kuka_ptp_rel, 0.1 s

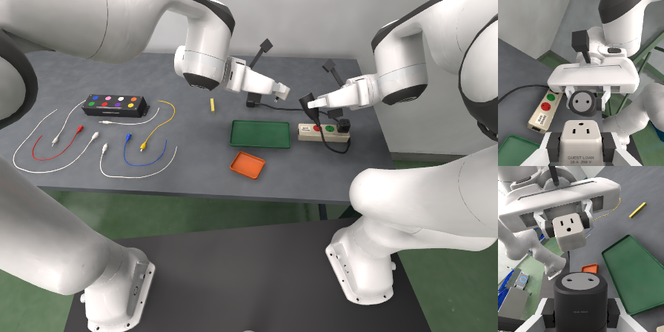R joints -28 -19 16 157 75 89 82, 410 -236 192, 3 96 -26, 72 -21 -66, 45. L joints 30 8 12 123 99 55 83, 446 -144 231, -16 -95 -25, -85 1 53, 38. Camera -94 -7 652, 55 -5 -83, -9 -100 0

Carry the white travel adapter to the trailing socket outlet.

R: PTP_REL {A1 -0.07, A2 0.81, A3 -0.50, A4 -0.12, A5 0.85, A6 1.08, A7 0.90}
R: GRIP(34.6)
L: PTP_REL {A1 -0.09, A2 1.03, A3 0.30, A4 -1.21, A5 3.85, A6 0.27, A7 0.32}
L: GRIP(27.6)
